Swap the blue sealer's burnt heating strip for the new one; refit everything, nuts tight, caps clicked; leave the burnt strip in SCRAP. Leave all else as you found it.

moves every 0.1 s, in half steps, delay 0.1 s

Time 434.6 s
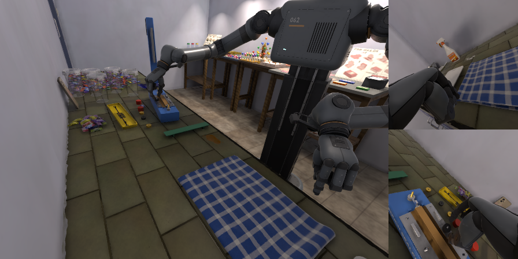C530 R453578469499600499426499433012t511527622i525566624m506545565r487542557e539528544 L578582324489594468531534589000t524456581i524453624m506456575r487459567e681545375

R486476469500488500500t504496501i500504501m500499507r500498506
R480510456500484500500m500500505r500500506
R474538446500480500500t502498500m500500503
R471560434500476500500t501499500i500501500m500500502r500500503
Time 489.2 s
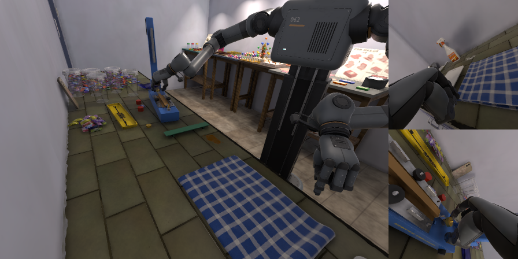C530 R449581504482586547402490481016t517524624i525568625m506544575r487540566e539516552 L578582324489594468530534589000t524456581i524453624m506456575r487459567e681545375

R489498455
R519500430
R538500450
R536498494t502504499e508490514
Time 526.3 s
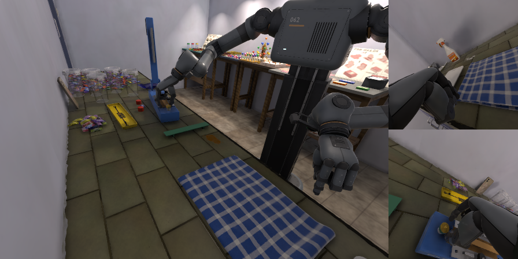C530 R470582443500600501401500484017t514522624i525568625m506544574r487540567e531530530 L578582324489594468531534589000t524456581i524453624m506456575r487459567e681545375

R541498468
R525500520e507490527
R494500565e511470554
R469498564e507470545
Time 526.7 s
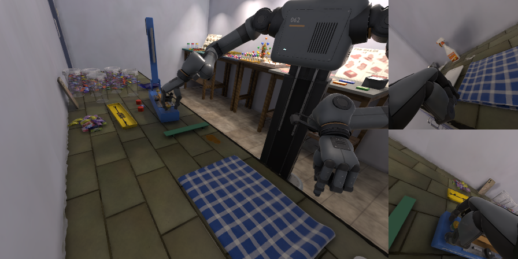C530 R474582444499600500401499483017t517524624i526571625m506544574r487540567e532529534 L578583323489594468530534589000t524456581i524453624m506456575r487459567e682545375

R461502531
R474500478
R504500434
R530500434
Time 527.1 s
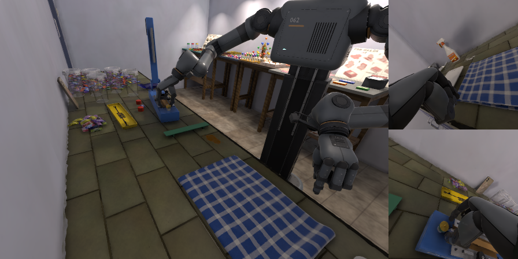C530 R470582443500600501401500484018t513522624i525568625m506544574r487540567e530529530 L578582324489594468531534589000t524456581i524453624m506456575r487459567e681545375

R539498469
R523500521
R494500565
R471500563
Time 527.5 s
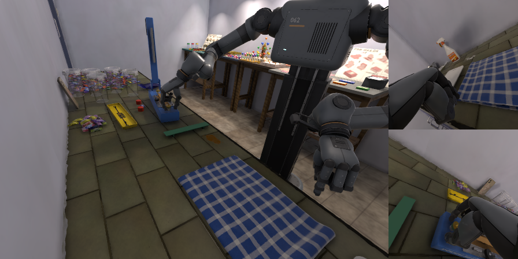C530 R474582444499600500401499483016t517524624i526570625m506544574r487540567e532529533 L578582323489594468530534589000t524456581i524453624m506456575r487459567e681545375

R462502530e496482512
R478498478e487500477
R509498436e484520450
R523500445
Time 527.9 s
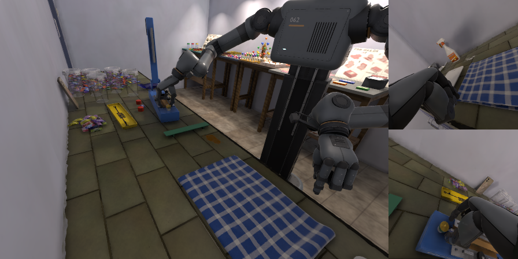C530 R470582443500600501401500484017t514522624i525568625m506544574r487540567e530529531 L578582324489594468531534589000t524456581i524453624m506456575r487459567e681545375

R517498493
R504500526
R500500522
hold
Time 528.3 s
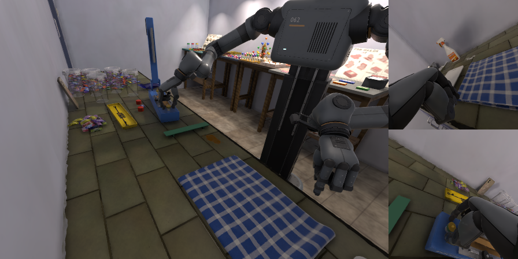C530 R472582443500600500401500484015t517524624i525568625m506544574r487540567e531529531 L578582324489594468530534589000t524456581i524453624m506456575r487459567e681545375

hold
hold
hold
hold
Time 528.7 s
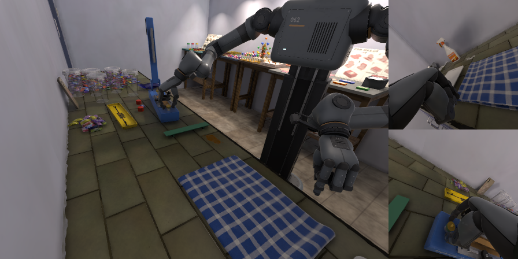C530 R472582443500600500401500484015t517525624i525568625m506544574r487540567e531529532 L578582323489594468530534589000t524456581i524453624m506456575r487459567e681545375

hold
hold
R517498484
R528498478499500498500
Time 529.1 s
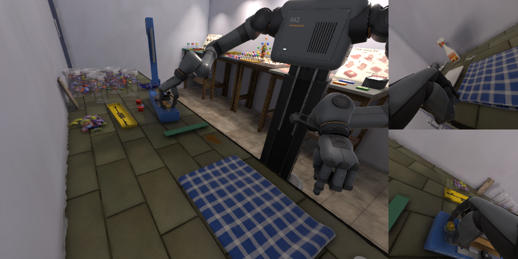C530 R472582443500600500401500484015t517525624i525568625m506544574r487540567e531529532 L578582324489594468530534589000t524456581i524453624m506456575r487459567e681545375

R509498516
R480498558
R464500549
R464500508
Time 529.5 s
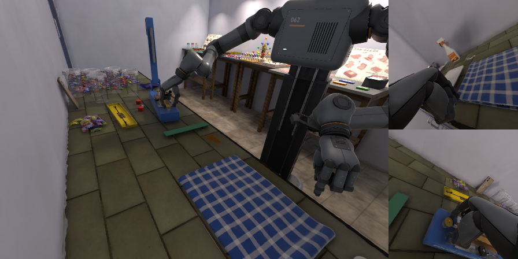C530 R471582448501600500401501483015t517525624i525569625m506544574r487540567e532527536 L578582324489594468530534589000t524456581i524453624m506456575r487459567e681545375

R489500455e482510460
R519502428
R536498451
R537498496
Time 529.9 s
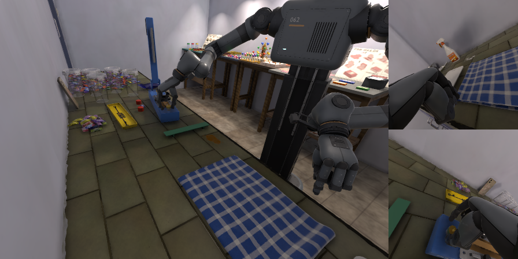C530 R472582439501600500401501484017t516523624i525568625m506544574r487540567e530530529 L578582324489594468531534589000t524456581i524453624m506456575r487459567e681545375

R510500548
R480500573
R463502547
R467502503
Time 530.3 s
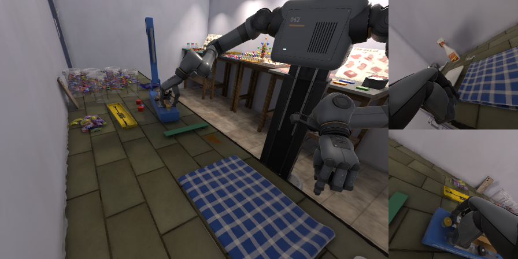C530 R471582449501600500401500483015t517524624i525569625m506544574r487540567e532527536 L578582324489594468530534589000t524456581i524453624m506456575r487459567e681545375

R490500454
R519498428e484522448
R537498453e493514473
R535498497
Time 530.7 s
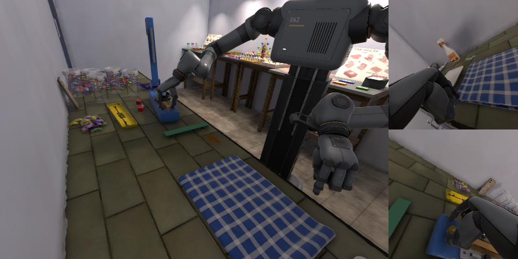C530 R472582439501600500401501483017t516523624i525568625m506544574r487540567e530530529 L578582324489594468531534589000t524456581i524453624m506456575r487459567e681545375

R511500545
R481500572
R464500549
R465500503
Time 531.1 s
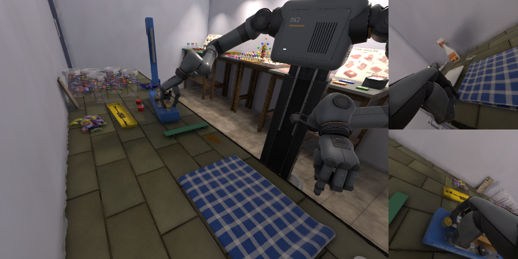C530 R471582449501600500401501484015t517524624i525569625m506544574r487540567e532527536 L578582324489594468530534589000t524456581i524453624m506456575r487459567e681545375

R488500453
R519500428
R539498452e493514473
R537498496
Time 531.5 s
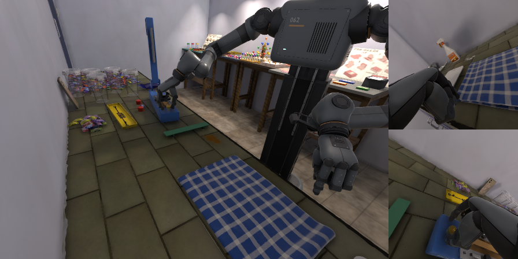C530 R472582439501600500401501483017t516523624i525568625m506544574r487540567e530530529 L578582324489594468531534589000t524456581i524453624m506456575r487459567e681545375

R510500546
R481500570
R464500549
R467500504
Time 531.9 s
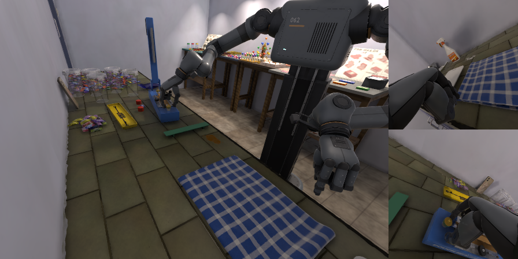C530 R472582448500600500401500484016t517524624i526569625m506544574r487540567e532528535 L578582324489594468530534589000t524456581i524453624m506456575r487459567e681545375

R490500454
R519500428
R535498452
R533498496
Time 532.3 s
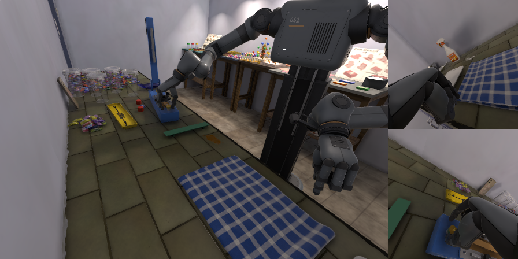C530 R473582438501600500401501484016t517524624i525568625m506544574r487540567e530531528 L578583323489594468530534589000t524456581i524453624m506456575r487459567e681545375

R508500546e511480543
R482500569e511466554
R480500532
R493500483
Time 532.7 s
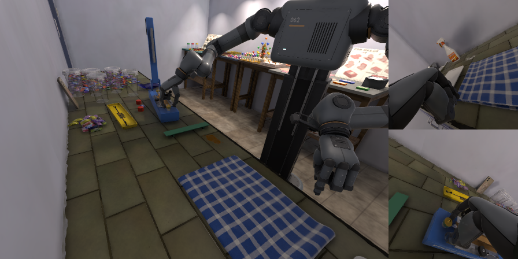C530 R472582447500600500401500484015t517525624i525568625m506544574r487540567e532527535 L578582324489594468530534589000t524456581i524453624m506456575r487459567e681545375

R499500470
R500500485
hold
hold
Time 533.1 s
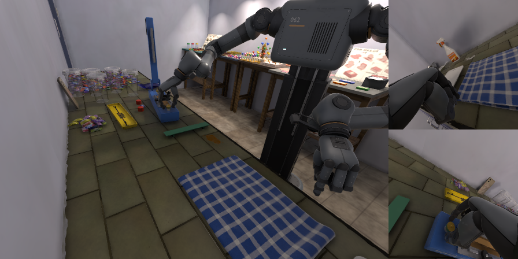C530 R472582443501600500401501484015t517525624i525568625m506544574r487540567e531529532 L578583323489594468530534589000t524456581i524453624m506456575r487459567e681545375

hold
hold
hold
R516500485
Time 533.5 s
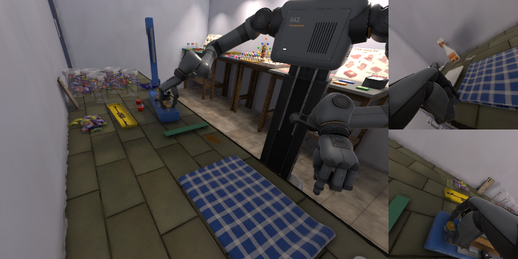C530 R472582443501600500401501484015t517525624i525568625m506544574r487540567e531529532 L578582324489594468530534589000t524456581i524453624m506456575r487459567e681545375

R527500481
R509500516501500502500
R479500556
R462502550
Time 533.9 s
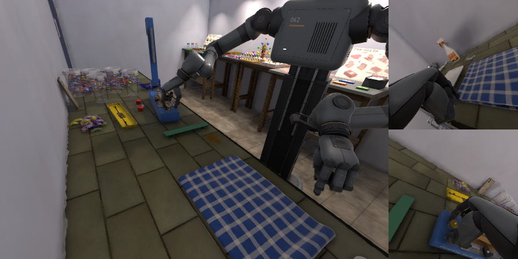C530 R473582445500600500401500483016t517525624i526570625m506544574r487540567e532528535 L579583323489594468530534589000t524456581i524453624m506456575r487459567e682545375

R463500510
R487498458
R520500427e484522448
R538500450
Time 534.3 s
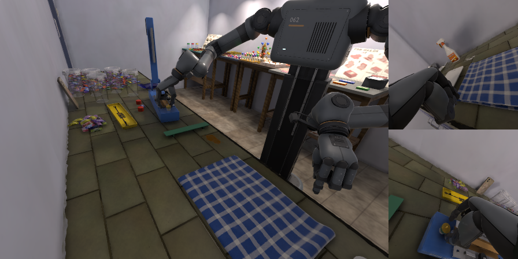C530 R470582443500600500401500484017t514522624i525568625m506544574r487540567e531529532 L578582324489594468531534589000t524456581i524453624m506456575r487459567e681545375

R536496494
R511500545
R480500573
R464502549
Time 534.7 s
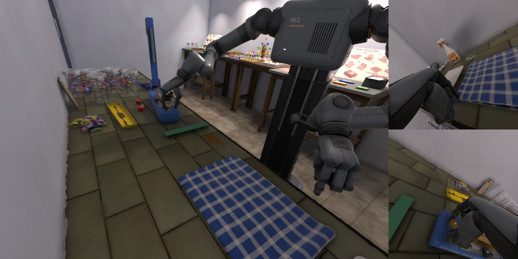C530 R473582446500600500401500483016t517524624i526570625m506544574r487540567e532528535 L578582324489594468530534589000t524456581i524453624m506456575r487459567e681545375

R467500504
R490498454
R520500427
R535500452e493514471
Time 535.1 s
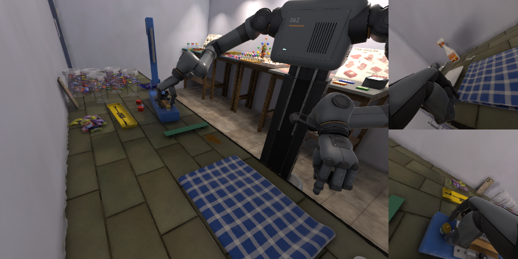C530 R471582441500600500401500484018t515522624i525568625m506544574r487540567e530530529 L578582324489594468531534589000t524456581i524453624m506456575r487459567e681545375

R532496494
R507498545
R482500569
R481502533
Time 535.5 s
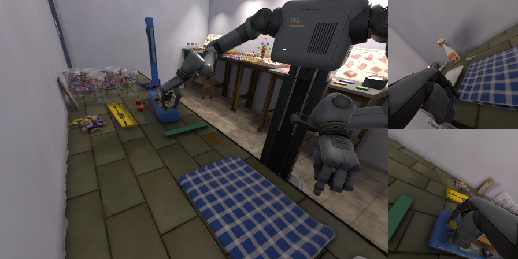C530 R474581444499600500401499483016t517524624i526570625m506544574r487540567e531529532 L578582323489594468530534589000t524456581i524453624m506456575r487459567e681545375

R493500481
R498500468
hold
R502500499
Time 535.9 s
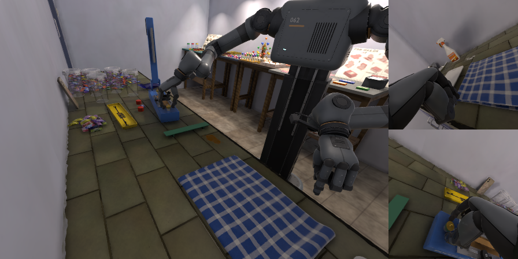C530 R472582443500600500401500484015t517525624i525568625m506544574r487540567e531529532 L578583323489594468530534589000t524456581i524453624m506456575r487459567e681545375

hold
hold
hold
hold
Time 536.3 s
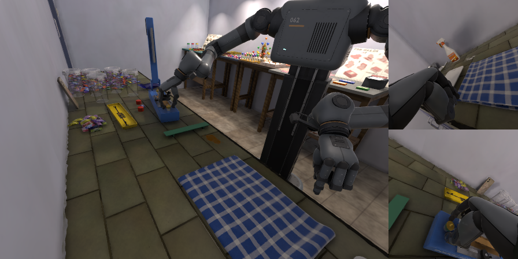C530 R472582444500600500401500484015t517525624i525568625m506544574r487540567e531529532 L578582324489594468530534589000t524456581i524453624m506456575r487459567e681545375

R500500500500488500500
R500500500500478500500
R498498501500466500500
R498498501499460498500t500503500i500497500
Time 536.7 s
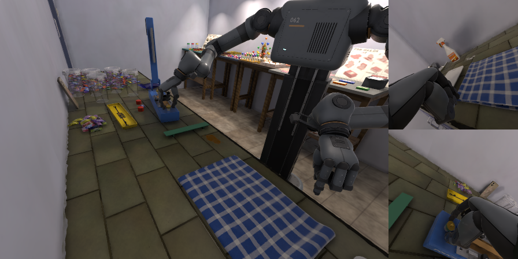C530 R472582443500600501405500469015t517525624i525568625m506544574r487540567e531526535 L578582324489594468530534589000t524456581i524453624m506456575r487459567e681545375

R500500500497464499500t500505500i500495500
R500500500498474501500i500495500
R500500500500486500500t500504500i500495500
Rt500504500i500499500
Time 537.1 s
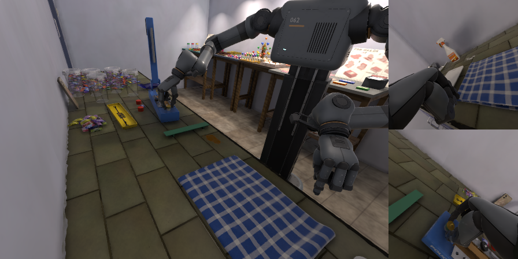C530 R472582443500600500413500451009t517529624i525564625m506544574r487540567e530523538 L578582324489594468530534589000t524456581i524453624m506456575r487459567e681545375

Rt500502500
Rt500507498i499491497r500500499
Rt501513496i499484495m500500497r500500497
R500500500500504500500i499484495
R500500500500522500500t502513496m500500497r500500497e501510491
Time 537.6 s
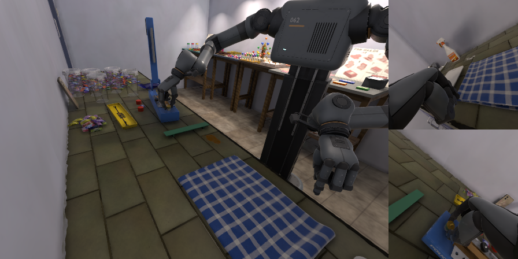C530 R472582443501600500413501451006t516531623i525563625m506544573r487540565e530522538 L578582324489594468530534589000t524456581i524453624m506456575r487459567e681545375

R503500501500540500500m500500497r500500497
R503500501500550500500m500500497r500500497
R503500501500552500500m500500497r500500497
R503500501502552499500
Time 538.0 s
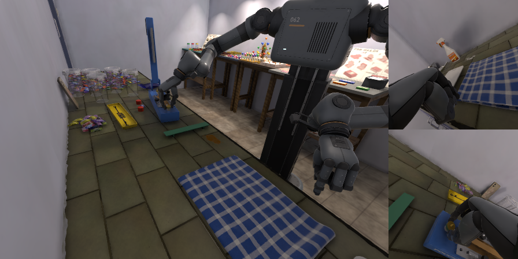C530 R472582443500600499401500483005t514532623i525562625m506544569r487540561e531529532 L578582324489594468530534589000t524456581i524453624m506456575r487459567e681545375

R503500501502552499500t506514496i499483494m500500497r500501497
R503500501502552499500t507516495i499482493m500500497
R504500500502548499500t507518494i498480492m500500497r500501498e496522457
R502500499500530500500m500501498r500501498
